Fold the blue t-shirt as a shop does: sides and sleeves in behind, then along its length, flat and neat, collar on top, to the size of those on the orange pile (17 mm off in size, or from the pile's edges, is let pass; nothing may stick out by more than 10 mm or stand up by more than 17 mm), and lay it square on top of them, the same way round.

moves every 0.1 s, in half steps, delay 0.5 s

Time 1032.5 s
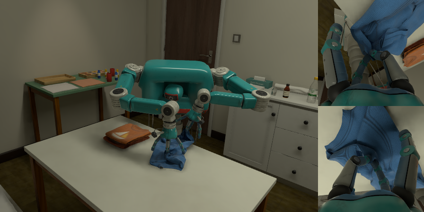C519 R515650525500600500517500599000t500494623i575500622m500507622r425500622e451598560 L541643571466594507454490412000t500504623i576500621m500492621r415500618e631596565

R518476497
R519476497
R519478497498500499500
R521480498496498499500
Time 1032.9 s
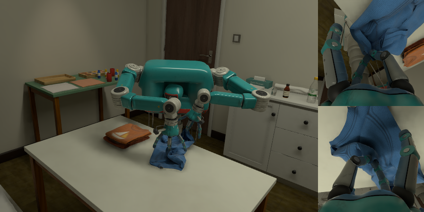C519 R517646525500600500517500599000t500494623i575500622m500507622r425500622e452596560 L541643571466594507454490412000t500504623i576500621m500492621r415500618e631596565

R525480499497498497500
R528480497497498497500
R528480495497498497500
R530480496497498497500
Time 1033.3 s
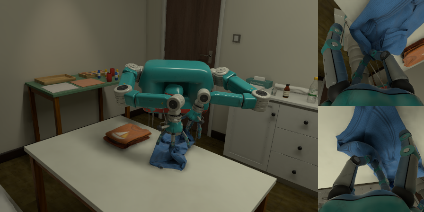C519 R521641524500600500516500599000t500494623i575500622m500507622r425500622e457593559 L541643571466594507454490412000t500504623i576500621m500492621r415500618e631596565

R532482497497498497500
R533486495497498497500
R531490494495498496500
R530492496495498496500
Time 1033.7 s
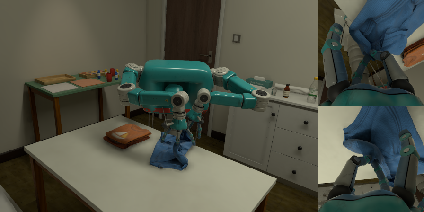C519 R527637523502600498515502599000t500494623i575500622m500507622r425500622e461591559 L541643571467594507454490412000t500504623i576500621m500492621r415500618e631596565

R530496498495496496500
R532496498493494496500
R530498496491494493500
R530498496491496493500
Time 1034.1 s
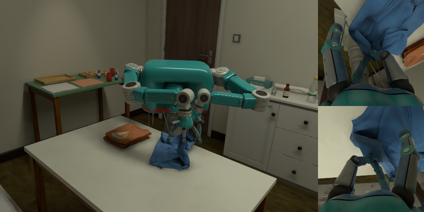C519 R534634521504600496513504599000t500494623i575500622m500507622r425500622e467589559 L541643571466594507454490412000t500504623i576500621m500492621r415500618e631596565

R530498498493496494500
R530498498493494494500
R528500495491494493500
R528500497491494493500
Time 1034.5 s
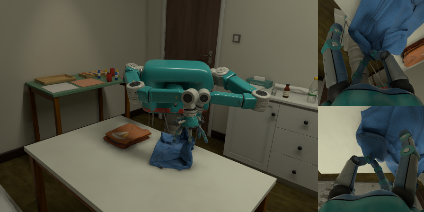C519 R540634520507599492510508599000t500494623i575500622m500507622r425500622e472588560 L541643571466594507454490412000t500504623i576500621m500492621r415500618e631596565

R528500497491494495500
R526502497491494495500
R523508498491494495500
R523514498491492495500
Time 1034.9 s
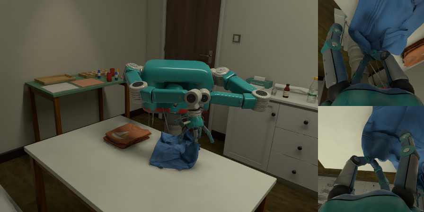C519 R547635519512598487507513599000t500494623i575500622m500507622r425500622e476588560 L541643571466594507454490412000t500504623i576500621m500492621r415500618e631596565

R524516496491492495500e510504503
R521516498491494495500
R519516499489494495500
R518518501491492495500
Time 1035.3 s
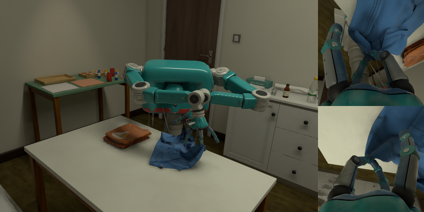C519 R553636518517597481503519598000t500494623i575500622m500507622r425500622e479589561 L541643571466594507454490412000t500504623i576500621m500492621r415500618e631596565

R516518500492492498500
R513516497492494498500
R511514499492494498500
R510514501494496498500
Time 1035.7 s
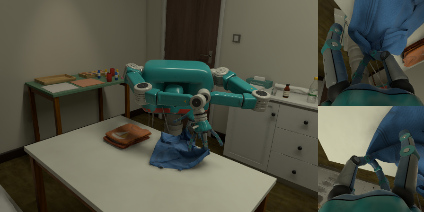C519 R558640517521594475499526597000t500494623i575500622m500507622r425500622e481590562 L541643571466594507454490412000t500504623i576500621m500492621r415500618e631596565

R510514501494496498500
R506512502494496498500
R502506501
R502504501498498499500
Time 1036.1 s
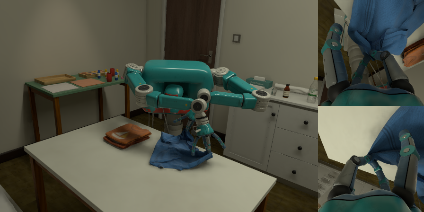C519 R561644516525592471495532595000t500494623i575500622m500507622r425500622e482593563 L541643571466594507454490412000t500504623i576500621m500492621r415500618e631596565

hold
hold
hold
hold
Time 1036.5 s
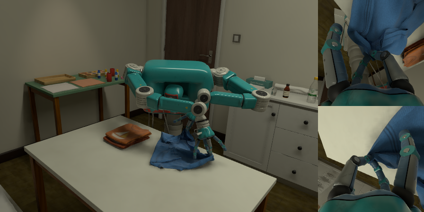C519 R563648516527591468493535593000t500494623i575500622m500507622r425500622e483596563 L541643571466594507454490412000t500504623i576500621m500492621r415500618e631596565

hold
R499500502499500502500
R499502502499498504500
R499504502498498506500
R499508502498498506500
R499510502498498508500
R497510503497496510500
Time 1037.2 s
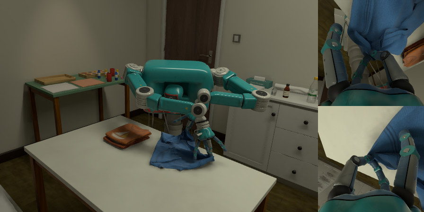C519 R564648516527591468492536593000t500494623i575500622m500507622r425500622e483596564 L541643571466594507454490412000t500504623i576500621m500492621r415500618e631596565

R495506503497496512500
R495502503499498510500
R495498505502500507500
R490496506507504504500
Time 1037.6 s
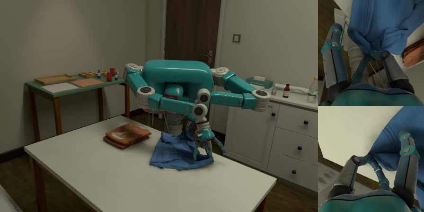C519 R563650516524591467490536593000t500494623i575500622m500507622r425500622e484596564 L541643571466594507454490412000t500504623i576500621m500492621r415500618e631596565

R484492504508506500500
R482490503508506500500
R480488505510506501500
R478486504508506500500
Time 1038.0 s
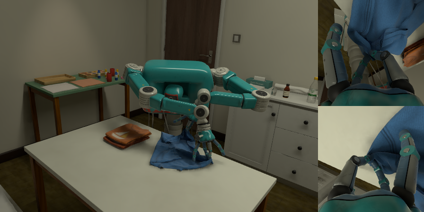C519 R562652516518593467484536592000t500494623i575500622m500507622r425500622e487596565 L541643571467594507454490412000t500504623i576500621m500492621r415500618e631596565

R478488504508506500500
R478488504510506501500
R478486504510508503500
R480484505508508502500
